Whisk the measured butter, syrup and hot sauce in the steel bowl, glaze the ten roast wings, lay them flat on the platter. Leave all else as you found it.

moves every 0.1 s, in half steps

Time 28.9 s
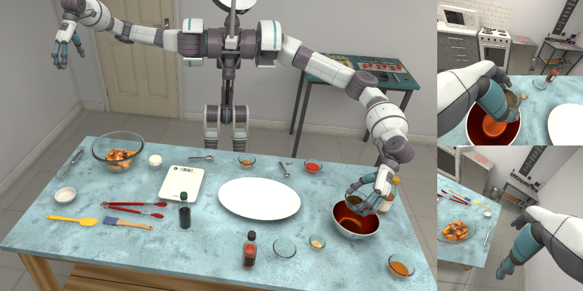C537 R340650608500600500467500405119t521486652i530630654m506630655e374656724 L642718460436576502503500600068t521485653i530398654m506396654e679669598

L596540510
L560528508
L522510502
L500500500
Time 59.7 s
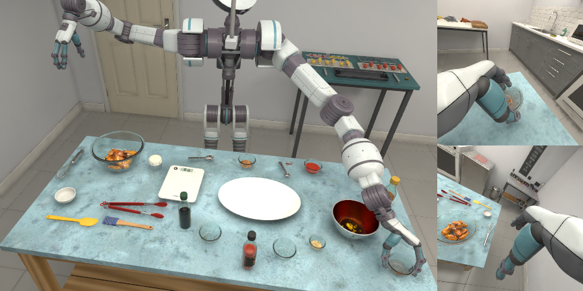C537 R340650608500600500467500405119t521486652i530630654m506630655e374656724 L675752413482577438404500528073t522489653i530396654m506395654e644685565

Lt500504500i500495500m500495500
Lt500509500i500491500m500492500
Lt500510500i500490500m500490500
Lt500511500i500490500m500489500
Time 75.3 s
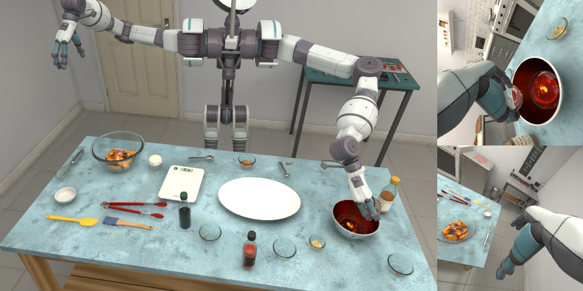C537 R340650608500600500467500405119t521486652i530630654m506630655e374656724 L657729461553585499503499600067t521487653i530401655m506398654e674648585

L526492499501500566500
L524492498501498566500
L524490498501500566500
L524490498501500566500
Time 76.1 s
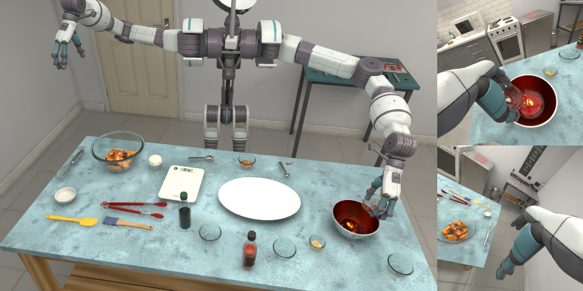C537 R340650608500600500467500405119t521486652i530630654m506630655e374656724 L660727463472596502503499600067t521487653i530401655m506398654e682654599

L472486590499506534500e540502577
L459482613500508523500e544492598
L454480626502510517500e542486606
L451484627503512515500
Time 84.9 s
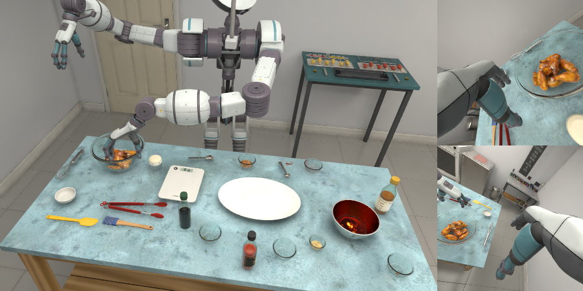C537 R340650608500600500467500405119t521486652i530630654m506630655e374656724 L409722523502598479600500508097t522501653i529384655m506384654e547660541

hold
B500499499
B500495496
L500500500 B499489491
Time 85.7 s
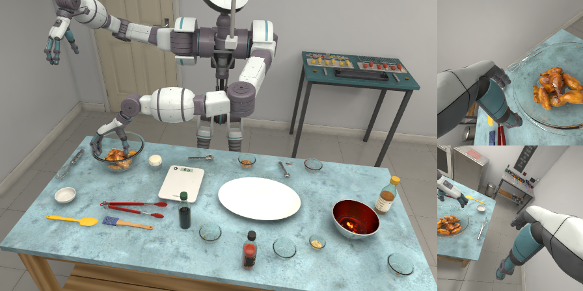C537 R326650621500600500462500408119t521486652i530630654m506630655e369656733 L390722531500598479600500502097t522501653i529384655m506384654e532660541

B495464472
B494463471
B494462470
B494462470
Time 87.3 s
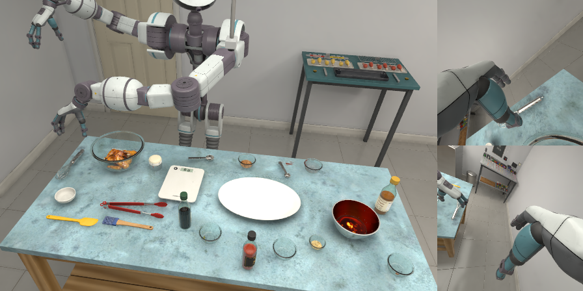C537 R290650664500600500446500416119t521486652i530630654m506630655e351656768 L337722564497598479599500484097t522501653i529384655m506384654e475660549

hold
L496516501t500495500i500502500m500504500
L496530499t500492500i500506500m500507500e496536507
L496538501t500489500i500509500m500510500e497550511
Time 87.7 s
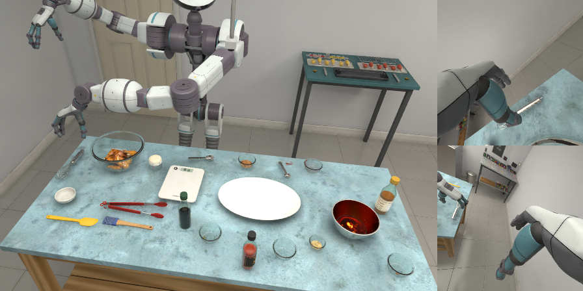C537 R290650664500600500446500416119t521486652i530630654m506630655e351656768 L336726564497598479599500484086t522495653i529388655m506389654e475663550

L496532501t500489500i500510500m500511500e499546510
L496516501t500489500i500510500m500511500e498524508
Lt500489500i500511500m500511500
L500500500t500490500i500511500m500510500
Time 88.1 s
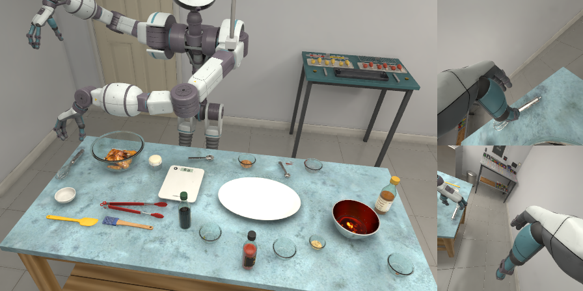C537 R289650664500600500446500416119t521486652i530630654m506630655e351656768 L335729564497598479599500484059t522482653i529401655m506403655e474669551

Li500505500m500505500
Lt499498500i500505500m500503500
Lt499498500
Lt500498500i500505500m500502500 E498499
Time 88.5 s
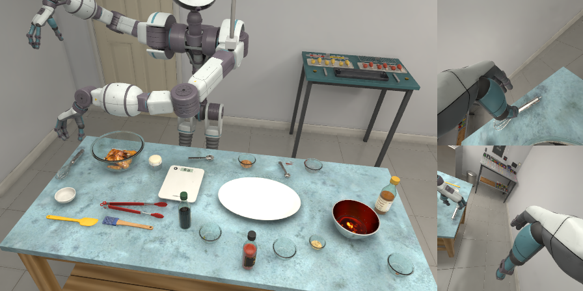C537 R290650664500600500446500416119t521486652i530630654m506630655e351656768 L335729564497598479599500484049t521477653i529408655m506407654e474669551

Lt501492499i500507499m500504499 E482493
Lt501486498i500509498m500505499 E454483
Lt501487498 E424473
Lt500491498 E409467
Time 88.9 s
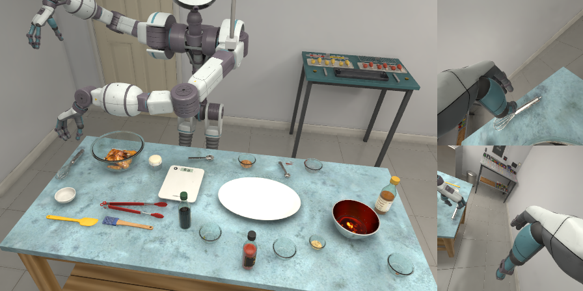C537 R289650664500600500446500416119t521486652i530630654m506630655e351656768 L335729564497598479599500484029t522464651i529417653m506412654e474669551

Lt500496499 E417470
E444480
hold
hold
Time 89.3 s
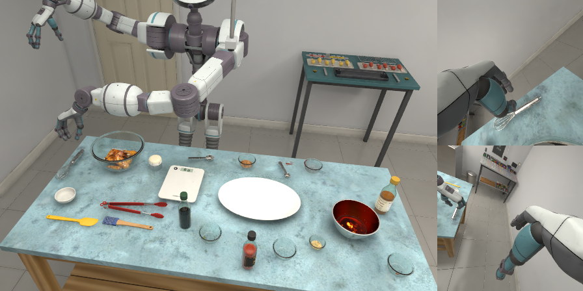C537 R289650664500600500446500416119t521486652i530630654m506630655e351656768 L335729564497598479599500484027t522462651i529417653m506412654e474669551

hold
hold
hold
hold
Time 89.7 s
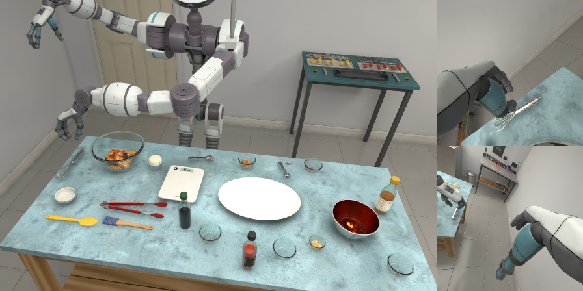C537 R289650664500600500446500416119t521486652i530630654m506630655e351656768 L335729564497598479599500484027t522462651i529417653m506412654e474669551

Lt499510503i501495502m500499501
Lt499514503i501492502m500497501
Lt499513502i500492501m500496501
Li500495500
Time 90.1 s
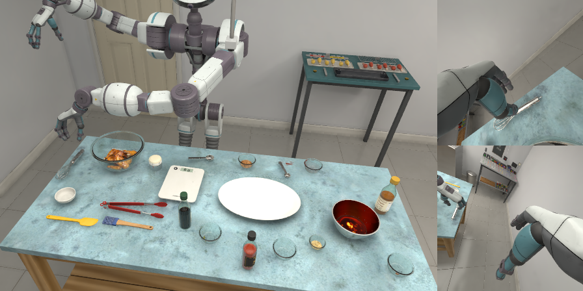C537 R289650664500600500446500416119t521486652i530630654m506630655e351656768 L335729564497598479599500484045t521475653i530409655m506409655e474669551

hold
hold
L500516498
L499540496
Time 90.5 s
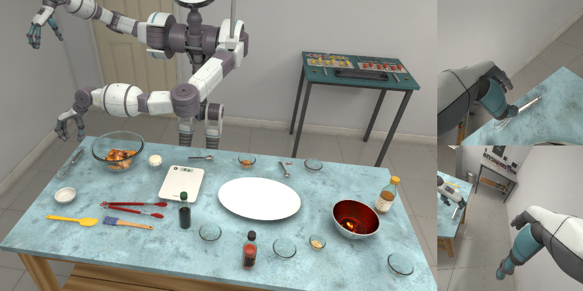C537 R290650664500600500446500416119t521486652i530630654m506630655e351656768 L335731564497598479599500484048t521476653i530408655m506408655e474669551

L499562494500502500500
L497570492
L497566494e501562520
L499558496e503562520
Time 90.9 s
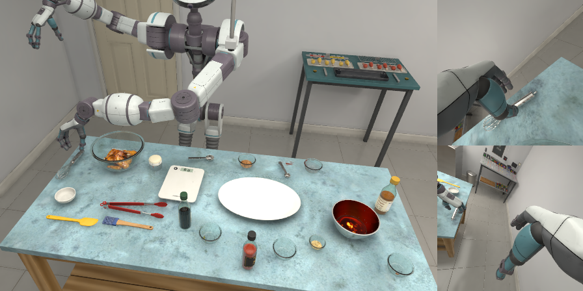C537 R289650664500600500446500416119t521486652i530630654m506630655e351656768 L335744563497598480599500483048t521476653i530408655m506408655e474678554

L500550498
L500544498
L500542500
L500540502
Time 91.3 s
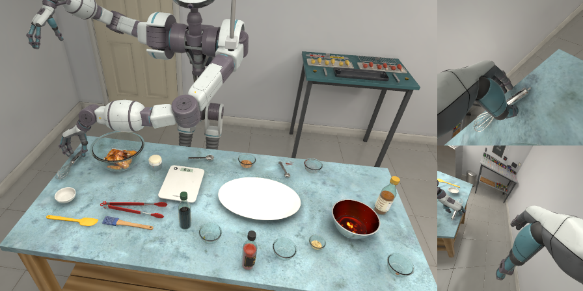C537 R290650664500600500446500416119t521486652i530630654m506630655e351656768 L335753562497598479599500483048t521476653i530408655m506408655e474686557

L500530500
L500516500
hold
hold
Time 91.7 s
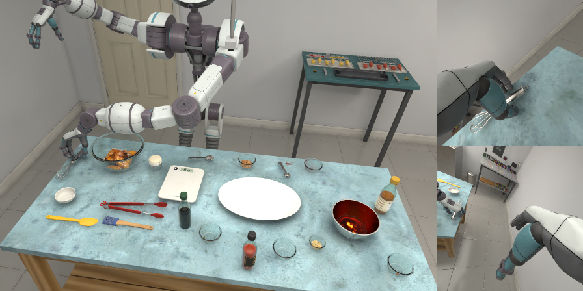C537 R290650664500600500446500416119t521486652i530630654m506630655e351656768 L335756562496598479599500483047t521476653i530408654m506408655e474688558

hold
Lt500496500i500501500m500503500
Lt500493500i500504500m500505500
Lm500505500
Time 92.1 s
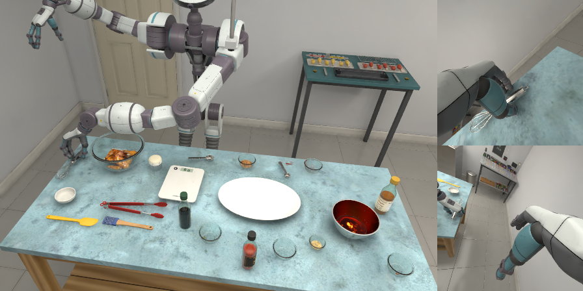C537 R290650664500600500446500416119t521486652i530630654m506630655e351656768 L335756563496598480599501483041t521471653i530409654m506412655e474688558

Lt500495500i500504500m500505500
Lt500496500i500505500m500505500
Lt500496500i500505500m500505500
Lt500496500i500505500m500506500
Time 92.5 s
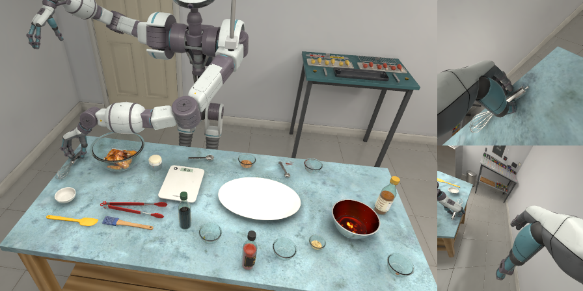C537 R290650664500600500446500416119t521486652i530630654m506630655e351656768 L335756563496598480599501483031t521466653i530412655m506418655e474688558

Lt500496500i500505500m500506500
Lt500496500i500506500m500506500
Lt500496500i500506500m500506500
Lt500496500i500507500m500506500
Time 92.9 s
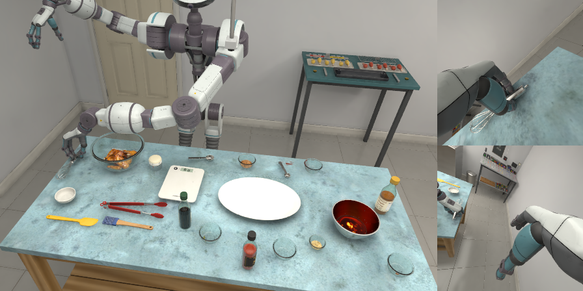C537 R290650664500600500446500416119t521486652i530630654m506630655e351656768 L335756563496598480599501483021t521462654i529417655m506425655e474688558

Lt500499500i500507500m500503500
Lt500500499i500507499m500500499
Li500508499
Li501507499
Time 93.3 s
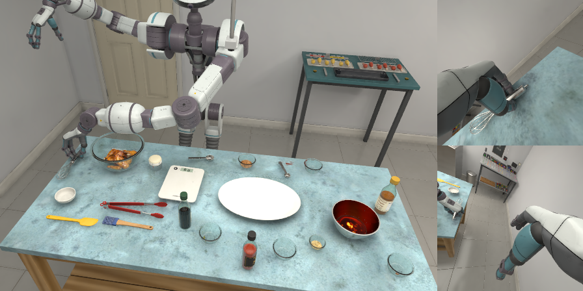C537 R290650664500600500446500416119t521486652i530630654m506630655e351656768 L335756563496598480599501483019t521463653i529423655m506425654e474688558

Li501503500
Lt501486496i500508497m500505498
Lt503472491i499516493m501509496
L502502500t504464486i499522490m501512495
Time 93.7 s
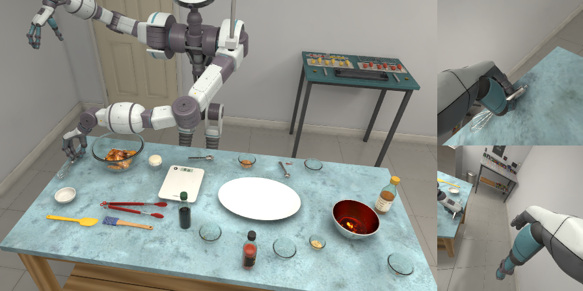C537 R290650664500600500446500416119t521486652i530630654m506630655e351656768 L335756563496598480599500483014t521460652i529425654m506426654e474688558

L502490498
L500474498i500522491m500512495
L500452498t503473490i500518493m500510496
L500438500t503477492i500516494m500509496e500464486
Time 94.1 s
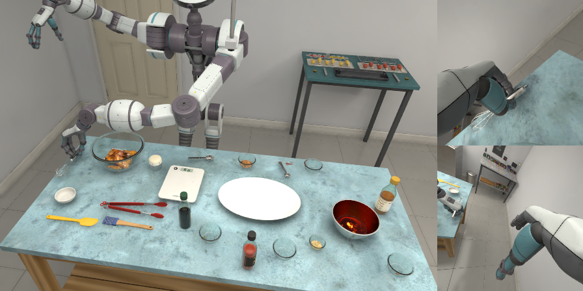C537 R289650664500600500446500416119t521486652i530630654m506630655e351656768 L335750562496598479599500483014t521460652i529425654m506426654e474686557

L500428500t503476491i500517494e500458484
L500428502t503472490i500519493m501510496e500460486
L500438500t504468488i499521492m501512495e500468488
L500450500t504467487i499523491
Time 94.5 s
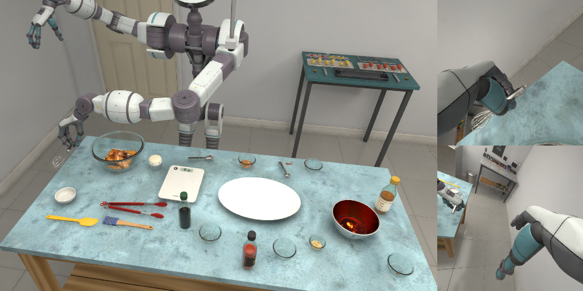C537 R290650664500600500446500416119t521486652i530630654m506630655e351656768 L335736562496598479599500483014t522459652i529425654m506426654e475678554

L500474498m500513494
L500490500
hold
hold
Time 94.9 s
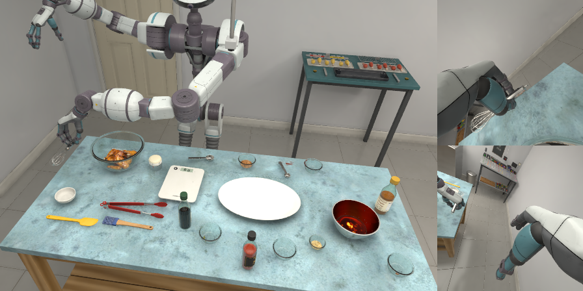C537 R289650664500600500446500416119t521486652i530630654m506630655e351656768 L335734562497598479599500483014t521460652i530425654m505426654e475677553

L504496497500498500500
L525482488502492500500
L554466478506484501500
L582448466510474503500
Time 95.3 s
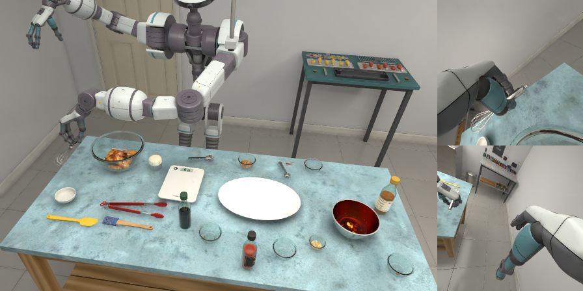C537 R289651664500600500446500416119t521486652i530630654m506630655e351656768 L341729560497598482600501490014t521460652i530425654m505426654e479676550

L599436460512470502500e597482454
L605430457514466502500e601476456
L607428457514466502500e602476462
L607432459514466500500e602480467
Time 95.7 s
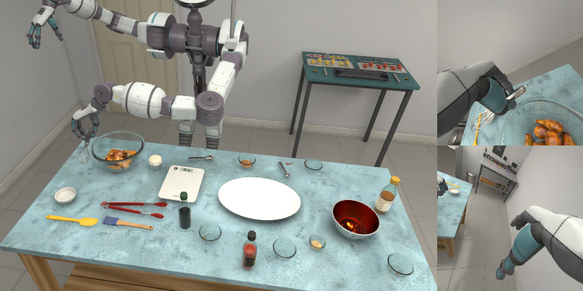C537 R290650664500600500446500416119t521486652i530630654m506630655e351656768 L363716552498600490599504514014t521460652i530425654m505426654e500672542

L607428457514466500500e601476472
L607430457514466500500e600476476
L609432456514466500500e600478482
L613436454514466502500e603478488
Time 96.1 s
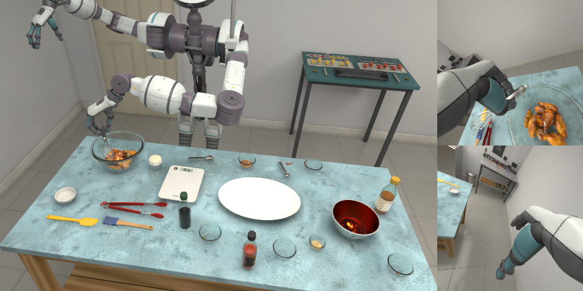C537 R289650664500600500446500416119t521486652i530630654m506630655e351656768 L384702544497600499593503537014t521460652i530425654m505426654e520669537

L615440454512464502500e608480493
L619452453512464502500e613486498
L621460453513464504500e616492504
L624468450513464504500e621496511
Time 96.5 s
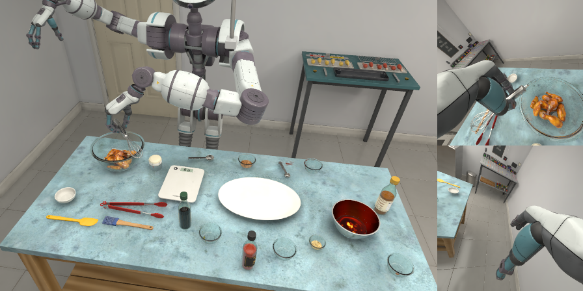C537 R289651664500600500446500416119t521486652i530630654m506630655e351656768 L408692535492599506581503559014t521460652i530425654m505426654e543666536

L627476452513466506500e624500519
L629484452511466507500e625502529
L631492451511466507500e626506537
L629498452509466509500e623506545
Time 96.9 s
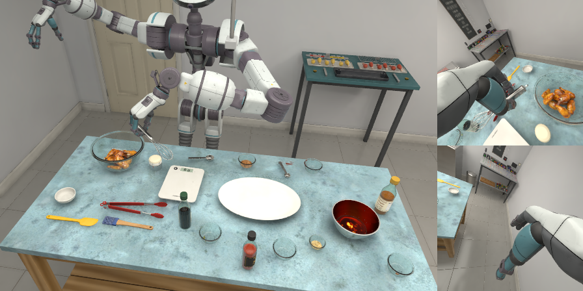C537 R290650664500600500446500416119t521486652i530630654m506630655e351656768 L434689525484598511565502576014t521460652i530425654m505426654e568666542

L629502452509466509500e622506552
L629500452507466509500e619502556
L629502452507466509500e614498563
L629502454505466509500e611496569
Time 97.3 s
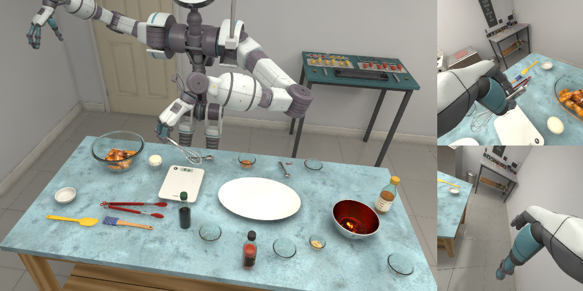C537 R290650664500600500446500416119t521486652i530630654m506630655e351656768 L459689515474596511544501590014t521460652i530425654m505426654e593667553

L629500454506466511500e605492574
L627502454506466511500e600490577
L627502454504466512500e594486580
L627500454502466512500e586482583
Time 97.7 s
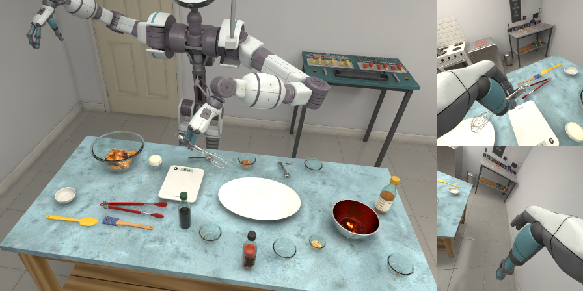C537 R290650664500600500446500416119t521486652i530630654m506630655e351656768 L485689506463593507522502598014t521460652i530425654m505426654e614665569

L621502457501468510500e576480578
L579502473503478506500
hold
L498502500500498500500
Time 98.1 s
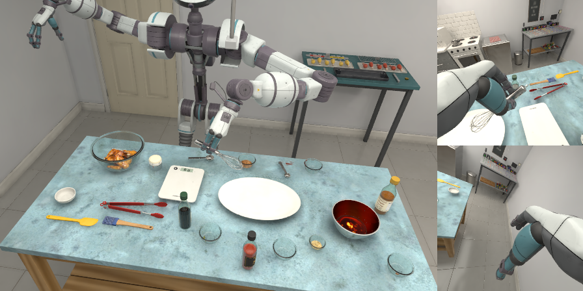C537 R290650664500600500446500416119t521486652i530630654m506630655e351656768 L499689501458591503509501600014t521460652i530425654m505426654e624663580

L494500499
hold
L527498490500494502500
L575500475501480506500
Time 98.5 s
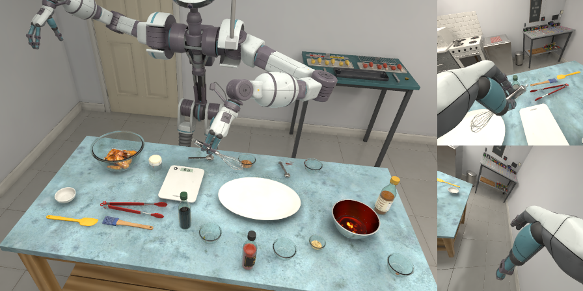C537 R289651664500600500446500416119t521486652i530630654m506630655e351656768 L501689500458591501506501600014t521460652i530425654m505426654e625663581

L618500461500470512500
L631502457500466514500
L631502455498466512500
L627502456498466512500
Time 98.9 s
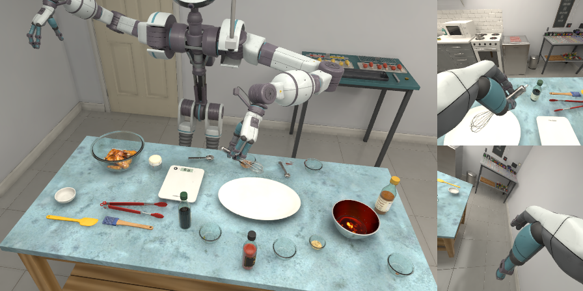C537 R290650664500600500446500416119t521486652i530630654m506630655e351656768 L527689491450586490483502599014t521460652i530425654m505426654e636658596

L625502456498466512500
L625500456496464513500
L625502456495464511500m501513494
L627502456495466511500
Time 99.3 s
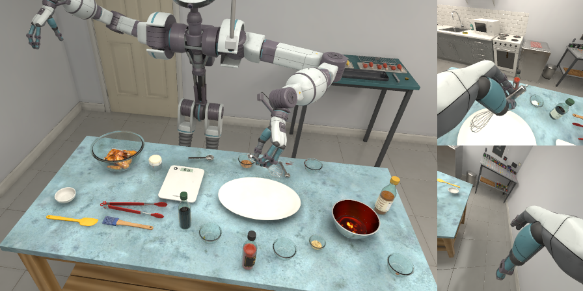C537 R289650664500600500446500416119t521486652i530630654m506630655e351656768 L552689481447581476460501592014t521460652i530425654m505426654e642651608

L627502456493466511500
L625504456493466509500
L623504456491464509500
L623504456491464509500
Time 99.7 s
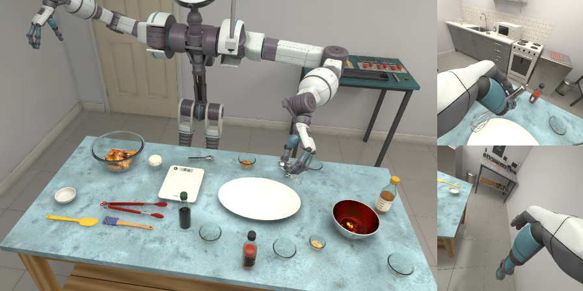C537 R290650664500600500446500416119t521486652i530630654m506630655e351656768 L577689472448575459440501580014t521460652i530425654m505426654e645647616

L623504456491464509500
L623506456491466507500
L623506456489464508500
L623506456489464506500
